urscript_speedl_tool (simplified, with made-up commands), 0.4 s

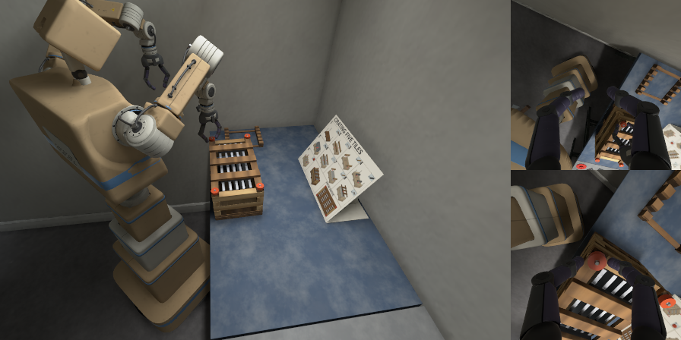R -197 647 929, 1 100 0, 76 0 66, 36, tips 0 -27 146, 0 26 147. L -454 471 1103, 0 100 0, 84 0 55, 34, tips 0 26 146, 0 -25 146. Base. Camera 821, 1 68 74, 100 -2 0

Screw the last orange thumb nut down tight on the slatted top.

right: speedl(in_tool([0.000, 0.001, 0.002, 0.00, 0.00, 0.00]), a=5)
right: rq_move(196)
right: set_thumb([0.000, 0.010, 0.003])
right: set_index([0.000, -0.015, 0.000])
left: speedl(in_tool([0.000, 0.000, 0.000, 0.00, 0.00, 0.00]), a=5)
left: rq_move(186)
left: set_thumb([0.000, 0.000, 0.000])
left: set_index([0.000, 0.000, 0.000])
set_base([0.000, 0.000, 0.000])
